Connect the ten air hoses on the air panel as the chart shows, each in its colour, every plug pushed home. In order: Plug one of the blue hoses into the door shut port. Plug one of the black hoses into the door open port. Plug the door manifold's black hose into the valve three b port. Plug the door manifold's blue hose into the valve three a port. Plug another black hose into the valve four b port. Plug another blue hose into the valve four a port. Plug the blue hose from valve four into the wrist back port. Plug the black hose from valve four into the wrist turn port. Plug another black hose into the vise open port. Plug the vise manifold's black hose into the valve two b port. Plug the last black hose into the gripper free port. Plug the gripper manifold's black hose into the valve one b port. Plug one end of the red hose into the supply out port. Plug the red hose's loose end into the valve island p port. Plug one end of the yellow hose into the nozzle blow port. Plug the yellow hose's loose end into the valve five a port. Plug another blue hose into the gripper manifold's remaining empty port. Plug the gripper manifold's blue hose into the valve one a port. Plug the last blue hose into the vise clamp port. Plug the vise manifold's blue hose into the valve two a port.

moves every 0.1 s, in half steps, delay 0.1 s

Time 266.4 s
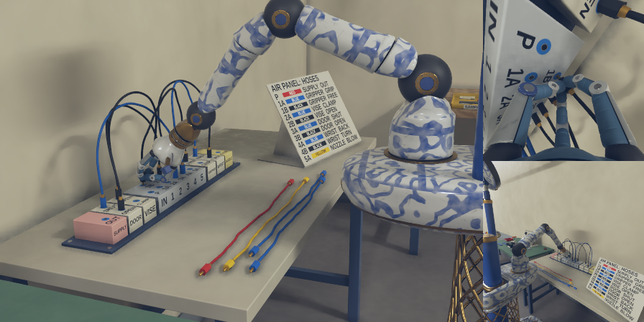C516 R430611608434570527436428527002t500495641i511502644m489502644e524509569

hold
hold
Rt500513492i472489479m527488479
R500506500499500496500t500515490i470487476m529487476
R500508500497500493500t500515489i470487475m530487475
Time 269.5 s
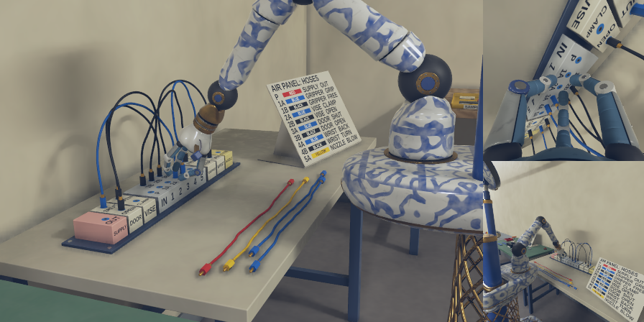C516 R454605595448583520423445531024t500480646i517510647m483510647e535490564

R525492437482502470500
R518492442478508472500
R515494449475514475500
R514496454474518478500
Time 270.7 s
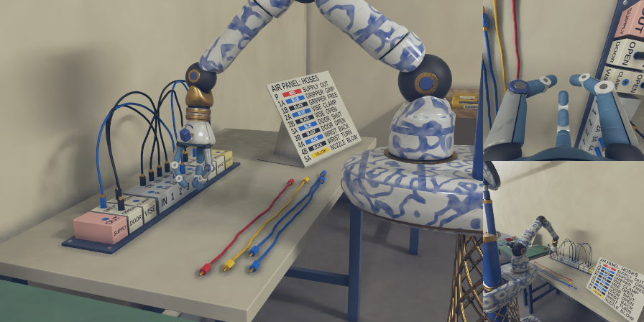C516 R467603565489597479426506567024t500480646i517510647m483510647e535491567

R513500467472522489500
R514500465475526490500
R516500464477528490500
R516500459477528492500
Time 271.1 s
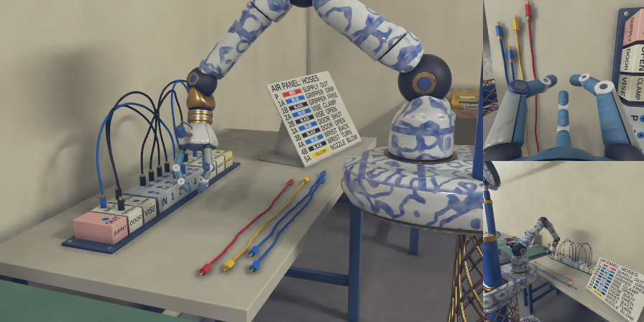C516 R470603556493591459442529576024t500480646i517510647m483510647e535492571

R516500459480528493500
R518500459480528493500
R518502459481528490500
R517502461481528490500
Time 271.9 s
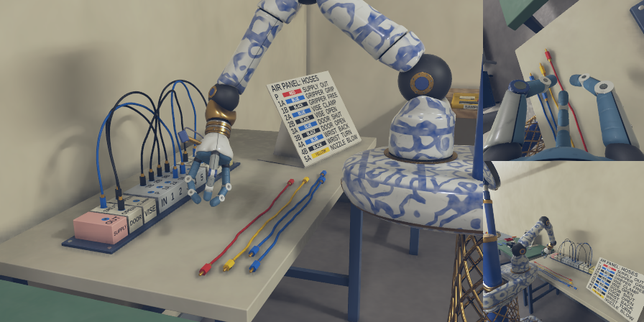C516 R477604537483578440483558580024t500480646i517510647m483510647e537491576

R518514459485528484500
R518514459487528484500
R518518457487528484500
R516522457488524485500
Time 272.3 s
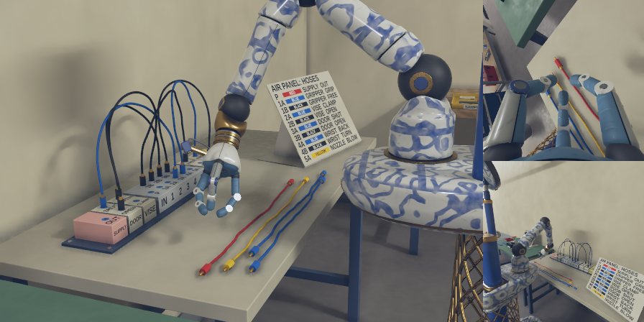C516 R480607528478573435507567574024t500480646i517510647m483510647e537493577

R512528465491518488500
R508536471495514491500
R503540480496508495500
R499536487
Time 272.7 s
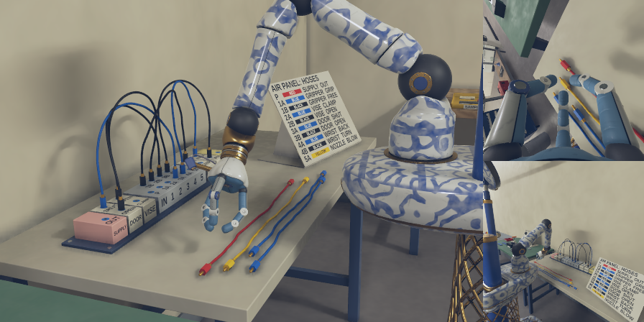C516 R483613520476571434524570567024t500480646i517510647m483510647e533498580

R500520494
R499506498
hold
hold
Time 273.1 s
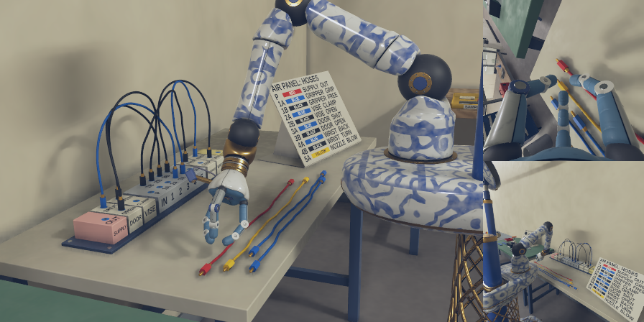C516 R483618518475570433525571566024t500480646i517510647m483510647e531503581

R491508482500502500500
R483516462498504501500
R480520454
R480520459499502503500
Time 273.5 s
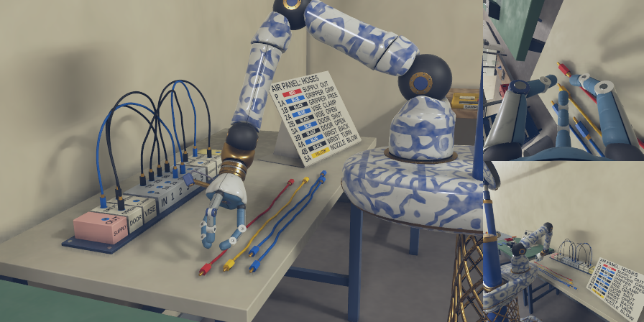C516 R481620515475570434526571565024t500480646i517510647m483510647e529506581

R483522468499502503500
R486522480
R485516495500506500500
R481508505500510500500
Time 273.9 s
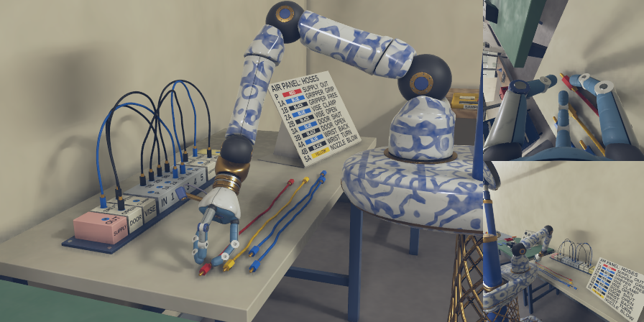C516 R477625507473569433526572564024t500480646i517510647m483510647e525513579

R485508506500508500500
R493510503501506502500
R498514501
R503516501
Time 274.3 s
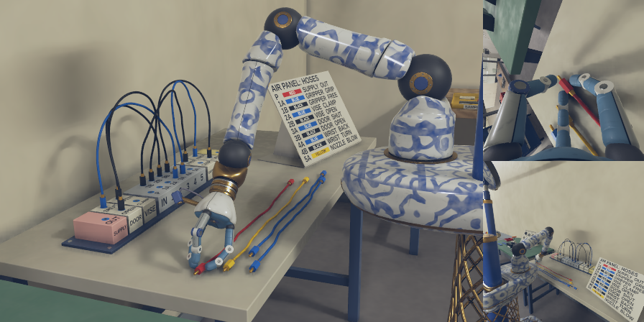C516 R474627507469569435530572563024t500480646i517510647m482510647e524517582

R500514500t500501500
R499510498m500504501
hold
Ri501507501m499506502
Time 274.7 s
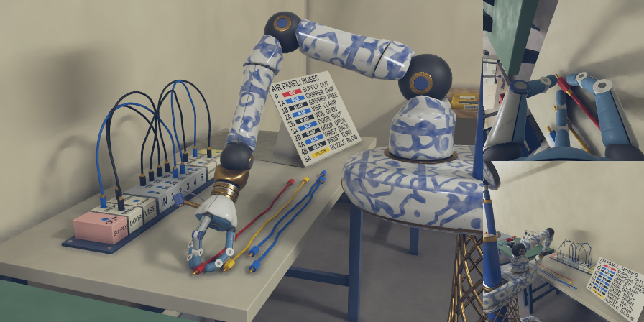C516 R474629508468569435530572563020t500480646i517505645m483505645e524518583

Rt500502500i498505501m501505502
Rt500504501i496503502m503503502
Ri496503502m503503502
Rt500505500i496502501m504502501
Rt500502499i497503500m503503500
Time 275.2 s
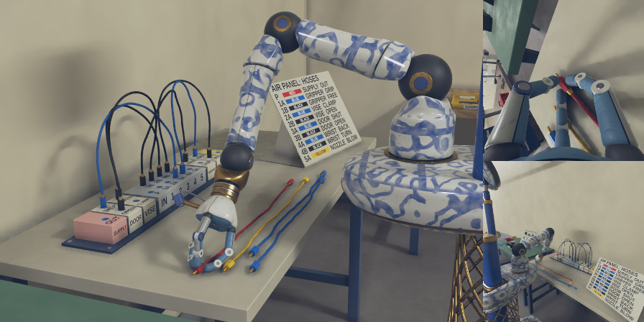C516 R474629508468569435530572563015t500484647i515504646m485504646e524519582

Rt500509495i487498494m512498494
Rt500517490i478492486m522492486
Rt500520488i472489481m527489481
hold
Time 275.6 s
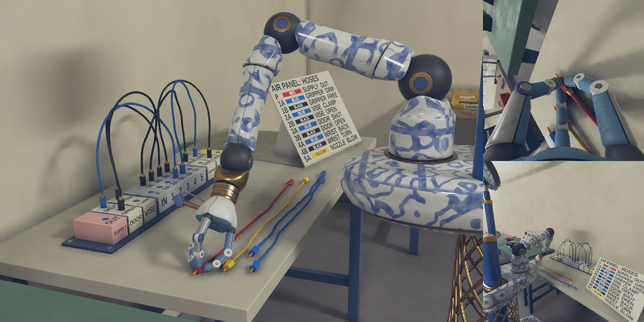C516 R474629507468569435529572562006t500490644i511501644m489501643e524519582

Rt500515492i477493485m523493486
Rt500515492i476493484m524493485
Rt500515491i475492483m525493484
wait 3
R501504502
R501500502
R501498502
R498494501t500513492i474492482m525492482
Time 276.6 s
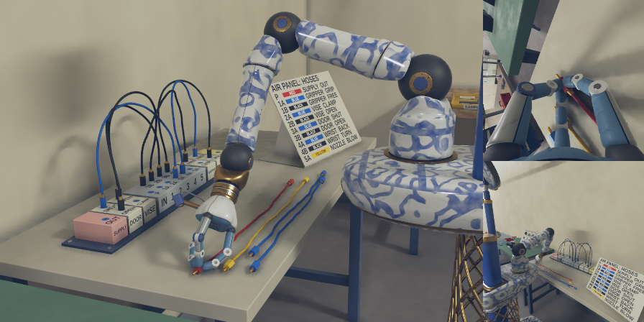C516 R474629507468569435530572562004t500492643i511501644m489501644e524519582

R498478501
R498462501503498501500t500510494i473491481m526491482
R499456503506496504500
R495460504507496508500
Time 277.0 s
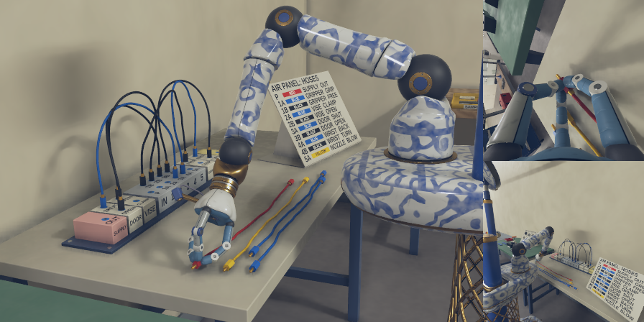C516 R474624508468570435529572563003t500494642i511502644m489502644e525514582

R495474504507496506500i473492480m527492481
Rt500511492i475490482m525490482
Rt500511493m524490482
hold
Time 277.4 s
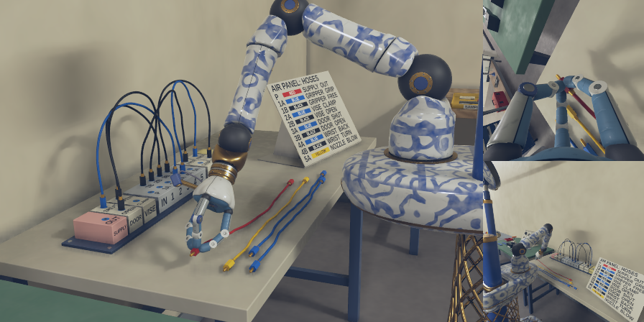C516 R473618508467571438525570567002t500496641i511502644m489502645e527508580

hold
hold
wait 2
R493484505510494509500
R487470511520488518500
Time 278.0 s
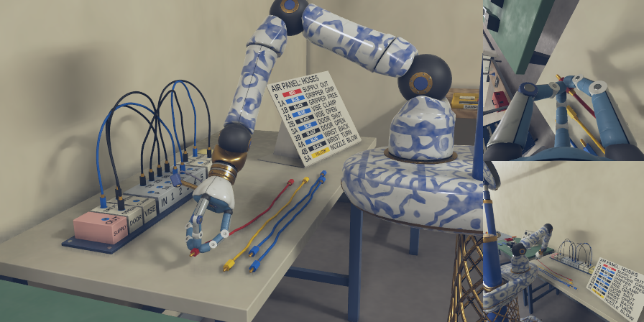C516 R473618508467571438524570568001t500497640i511502645m489502645e527508580

R485466512525486520500
R484466513528484521500
R483468511529484521500
R483468511529484519500
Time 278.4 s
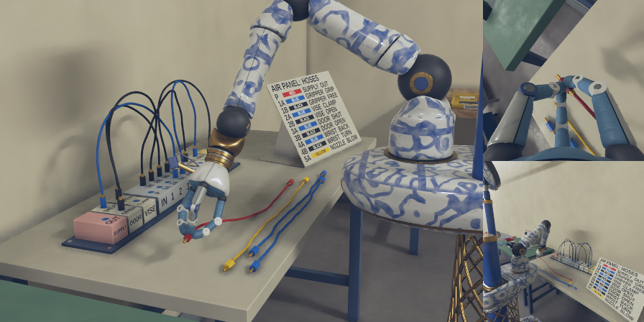C516 R469611512462577449505557582001t500497640i511502645m489502645e531500576

R484468513529484519500
R482470515531482518500
R480470514531482518500
R479474517530484516500
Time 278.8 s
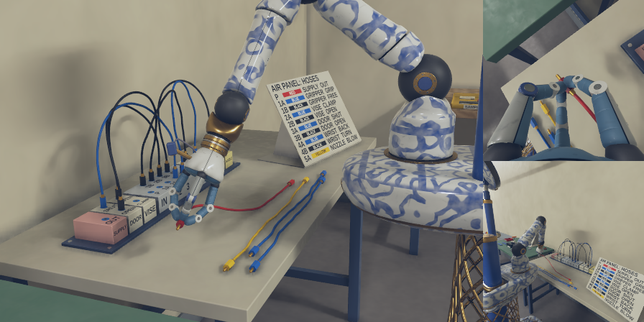C516 R465605515457581461487537592001t500497640i511502645m489502645e535491566

R477482518532482516500e512478448
R475490518532482516500e507484440
R471494520531482514500e504492438
R471498524531482514500e503498437
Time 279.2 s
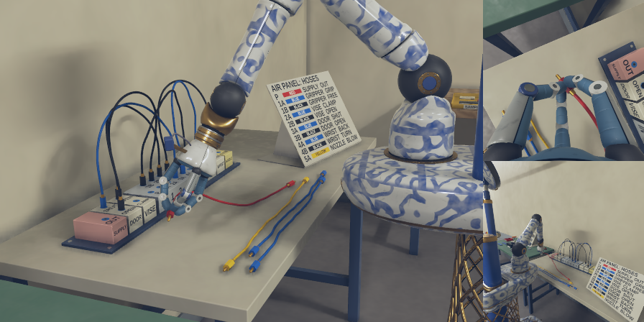C516 R460601519451583473471513595001t500497640i511502645m489502645e537486556

R471500524533482513500e503502437
R470498522533482513500e501504437
R468498523534482510500e500508440
R468498523534484510500e500512440
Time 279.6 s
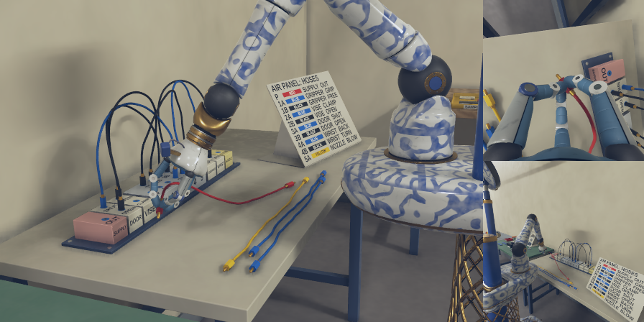C516 R453601524446583486458488590001t500497640i511502645m488502645e538486543

R468498523534484510500e500516444
R468498523533484509500e499518447
R471500524535482508500e498520449
R470498522535482508500e497522454
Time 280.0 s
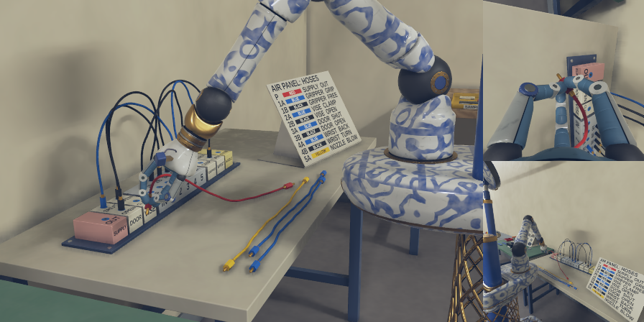C516 R446601530442581499448464577001t500498640i510503645m488501645e537489532

R470500522534484506500e494524462
R468500523536484505500e490524469
R468502523536484505500e488524485
R470502522536484503500e486524492
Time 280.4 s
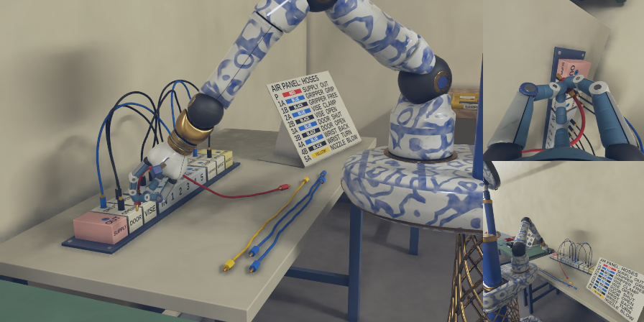C516 R440602535438577512441443558001t500498640i510503645m488501645e536494525

R468502523535484502500e484526493
R467504521533486502500e483528494
R464510523527488503500e480534497
R460516524520492501500e474538504
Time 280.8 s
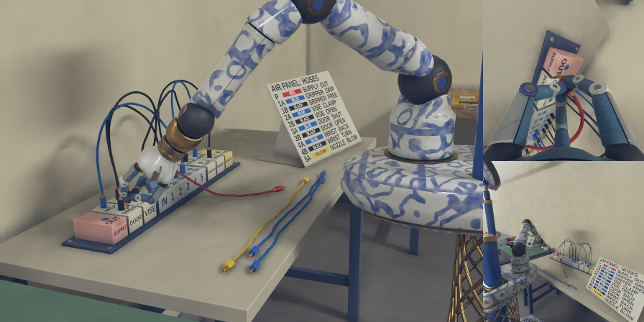C516 R433602541435572524437431535001t500498640i510503645m488501645e532500524

R456520524513496501500
R454520520507498502500
R461516515
R470508512
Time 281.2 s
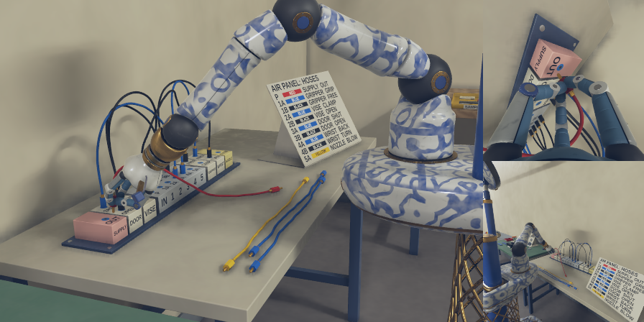C516 R423607546434569528436428527001t500498640i510503645m488501645e526508527

R483502506
R494500502500498500500
hold
hold
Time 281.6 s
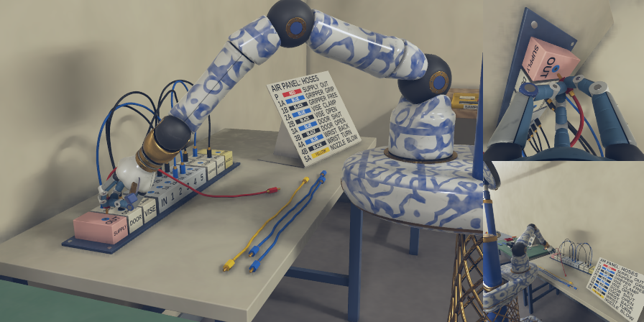C516 R420607547434569528436428526001t500498640i510503645m488501645e523511531

R500500500
hold
hold
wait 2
R495506498508500499500
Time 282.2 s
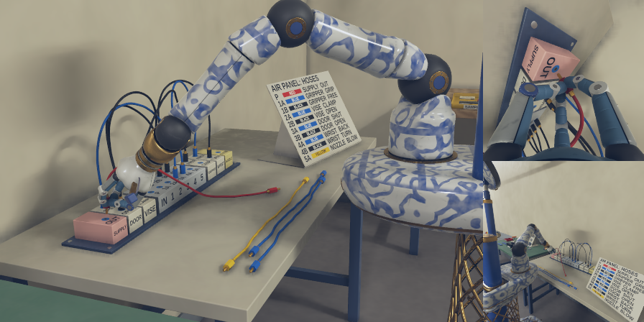C516 R420608547434569528436428526001t500498640i510503645m488501645e523511531

R490514497514500497500
R493514498510500498500
hold
R501502497
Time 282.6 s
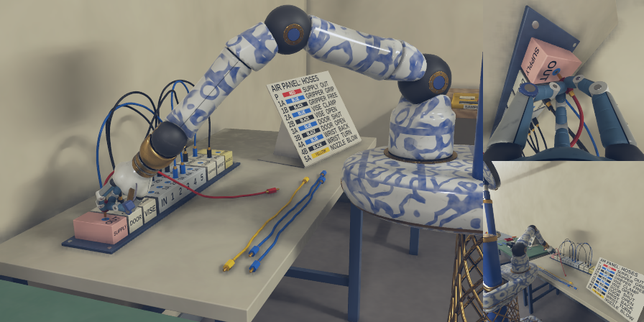C516 R419610547434568532435427522001t500498640i510503645m488501645e522515531

R502504499
R500506500
R500506500
R500506500
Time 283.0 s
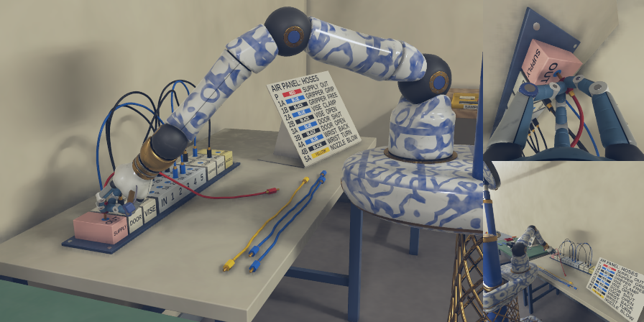C516 R419611546434568532435427522001t500498640i510503645m488501645e522516530

R500506500
R501504497
R500504496
hold
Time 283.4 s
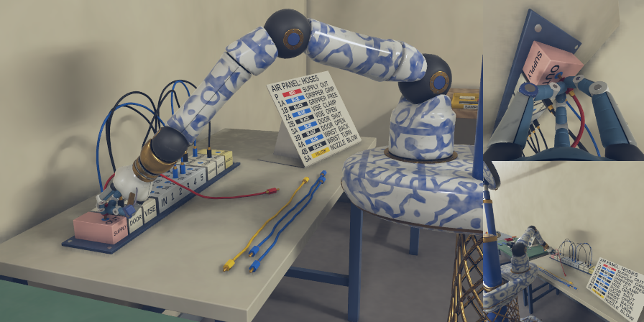C516 R419612546434568533435427522001t500498640i510503645m488501645e522516530

hold
Rt500507496m525491483
Ri476489483
hold
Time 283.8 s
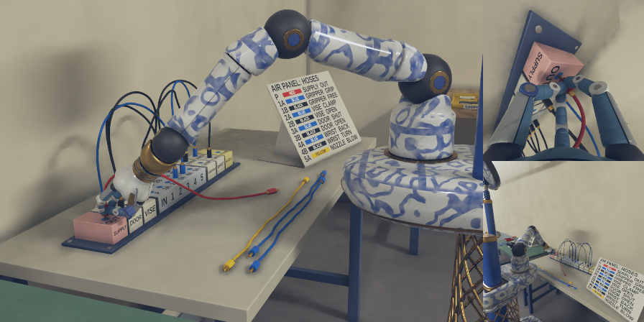C516 R419612546434568533435427521001t500498640i511503645m488501645e522517529

hold
R499502498499500498500t500509494i473488479m528490479
R499504496498500494500t500512492i470486475m531488475
R500508496495500491500t500512491i470485474m531488474
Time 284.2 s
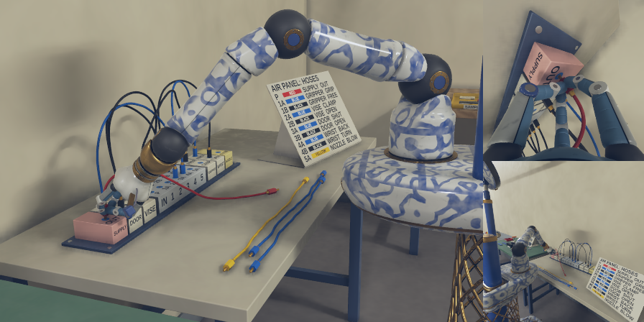C516 R419612546434568533435427521001t500498640i511503645m488501645e522517530

R502510493494500490500t500512491m531487474
R502510493495500487500
R502512493495498487500
R500516496493498488500
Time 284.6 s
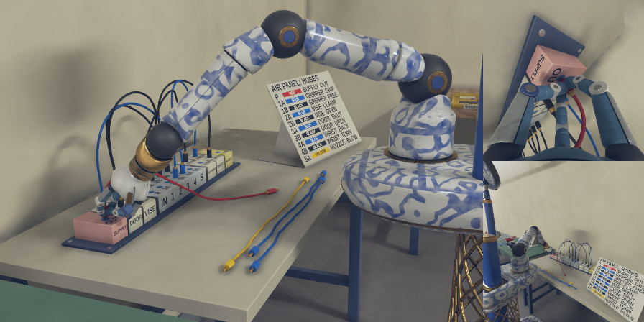C516 R419613546439573531430432524000t500499639i510504645m488502645e520517536

R500516496492500486500
R502518495492500486500t500510493
R502522495
R503522497m532486473
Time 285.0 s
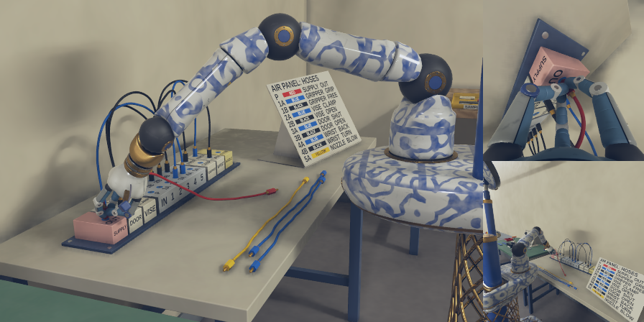C516 R419614546445579529425439526000t500501638i510505645m487503645e518519543

R502516495
hold
R502516495
hold
Rm532486474
R502508495t500502498i478488482m525490482
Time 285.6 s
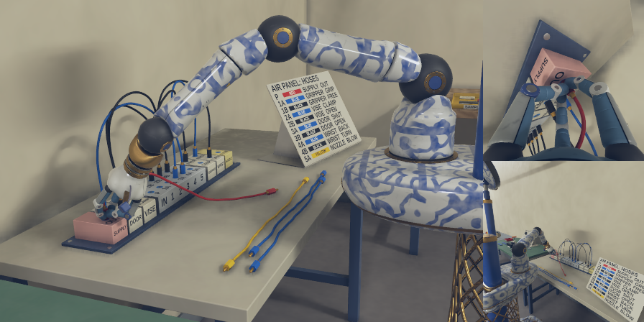C516 R419615546446579528425439526001t500501638i510505645m487503645e518520543

R502502495t500490505i494497495m509499495
R504492494t500481508i506504501m497506500
R508482493t500481508i508505502m495507501
R512474493i509506503m496507501
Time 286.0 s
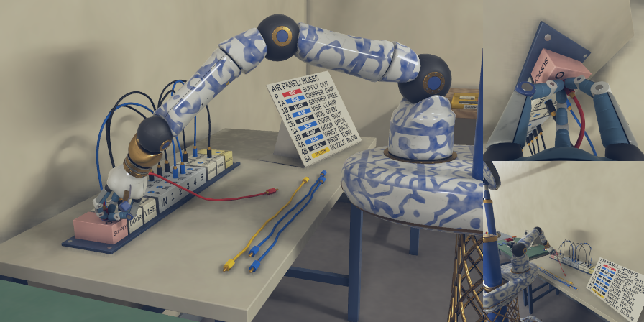C516 R419614545447580528424440526011t500488644i511506644m485505646e518519544

R522474491i504503502m497506502
R537476486m499502501
R551476482
R562480483502496499500m501499499
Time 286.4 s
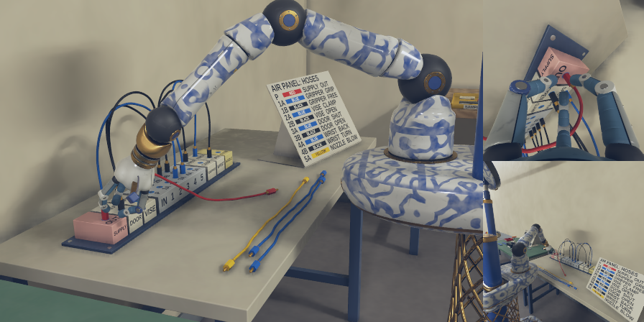C516 R425608542446580527424440526025t500480646i517510647m482511647e521511542

R567484491501490497500e536442477
R566488505499484496500
R563490519496480495500m500499500
R566492532490480495500
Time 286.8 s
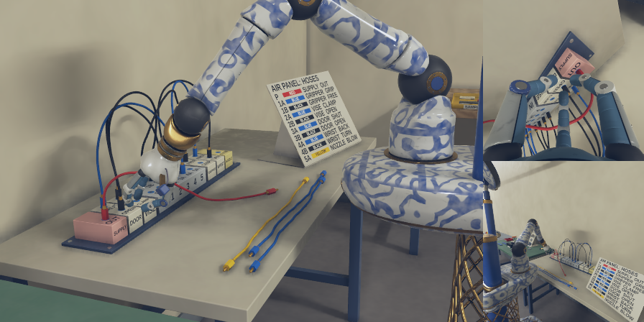C516 R439605541445580522422441519024t500480646i517510647m483510646e529498538

R572492543483484494500
R576494548475492490500e534458510
R577496556466498490500e529464519
R574500564463502493500e518474547
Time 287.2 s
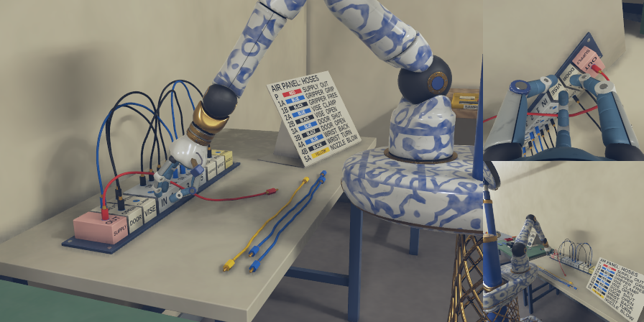C516 R455603550447585504417448520024t500480646i517510647m483510646e537488540

R564502572464504495500e511482568
R558500578466500494500e504492576
R555500582471492492500
R546500574479484491500
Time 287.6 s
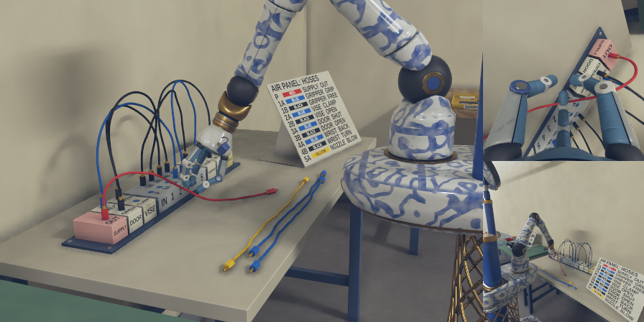C516 R468603565451585482415458532024t500480646i517510647m483510646e540483552

R539502567485478489500
R534502560493474488500
R530502555499470487500
R527500547503470486500
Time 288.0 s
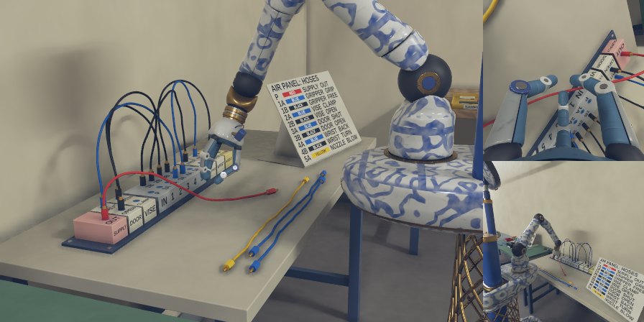C516 R477603578462587468408467521024t500480646i517510647m483510646e539485563

R525500542506472483500
R521498539510474481500
R520500535512474482500
R519500533512474482500
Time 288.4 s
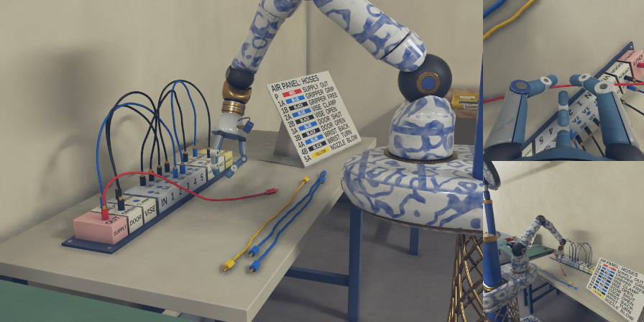C516 R483603587480592467402478499024t500480646i517510647m483510646e536489565

R518502530514476480500
R517504528515478479500
R518506523517478478500
R519506521517478476500
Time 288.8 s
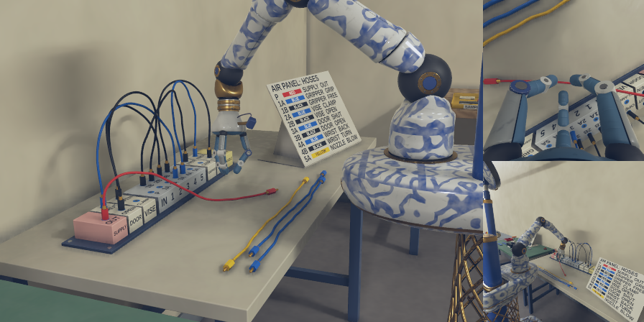C516 R487604593497596473402492482024t500480646i517510647m483510646e533492564

R519508521517478476500e476530471
R519508521519480478500
R517508517519480478500
R515508518519480478500
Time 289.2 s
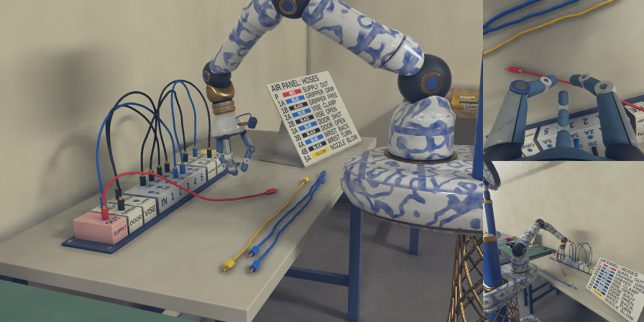C516 R493605599519598489407514465024t500480646i517510647m483510646e528498558

R515508518521482477500
R517508517521482477500
R517508515521482477500
R515508516522484479500
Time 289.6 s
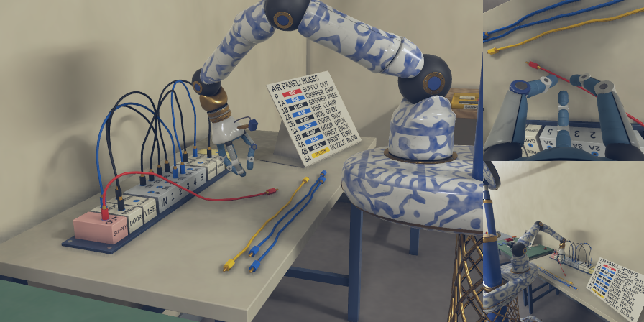C516 R497607603535593507417535457024t500480646i517510647m483510646e524504552

R515508516522484479500
R516508513522484479500
R516508513522484479500
R514510514522484479500
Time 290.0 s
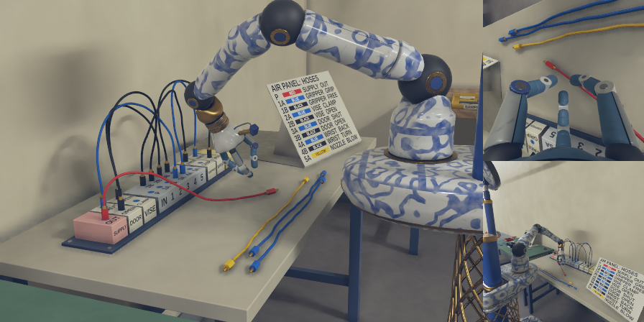C516 R501609607548584526429554455024t500480646i517510647m483510646e521511545

R514514514521484481500
R513524512516488485500
R513530510511492489500e489544483
R507522508506496493500e493532488
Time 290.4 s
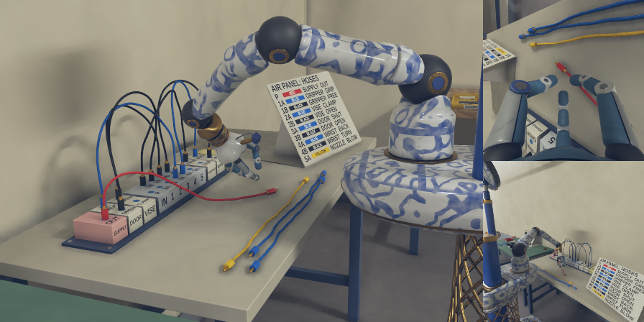C516 R504613610555573541442568456024t500480646i517510647m483510646e519520538

hold
R502500499
hold
R500502500
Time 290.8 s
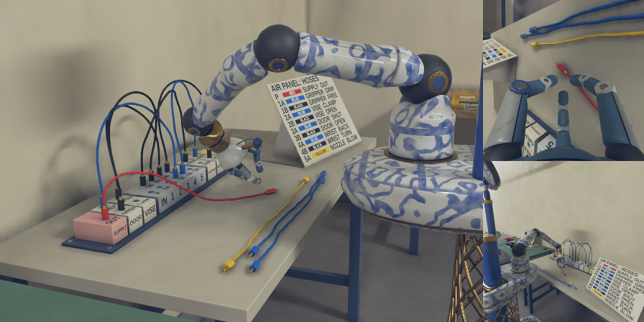C516 R504614611555571543444570457024t500480646i517510647m483510646e518524537

R503514503
R506526504
R503522503
hold
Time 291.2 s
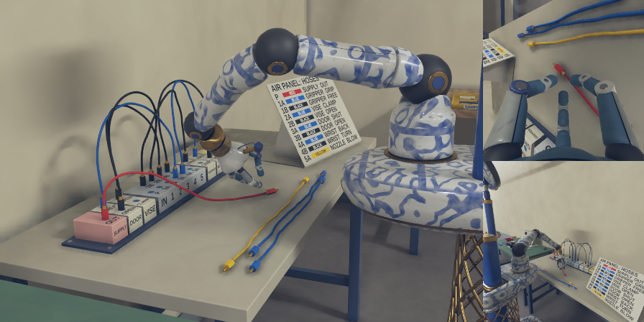C516 R505618611556571543444570457024t500480646i517510647m483510646e517526538

hold
hold
hold
R515506516
R529512532
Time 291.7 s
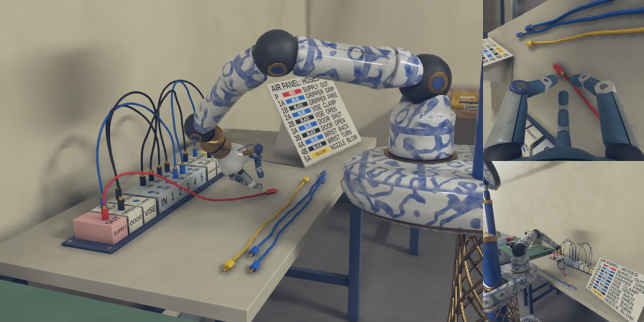C516 R505618612555571543443570457024t500480646i517510647m483510646e517526538

R534514538499498498500
R533514536
R529518532
R523520526
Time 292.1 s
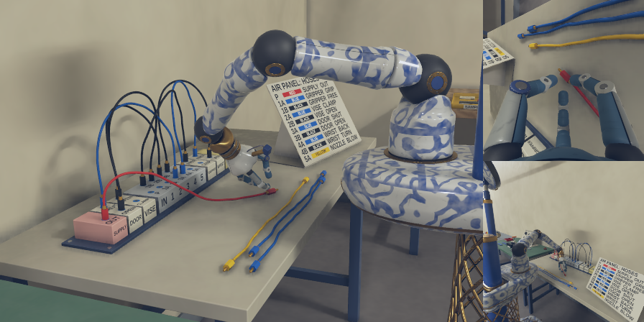C516 R512622619556571543445571456024t500480646i517510647m483510646e516527542

R514524514
R508524505
R503524501
R500520500
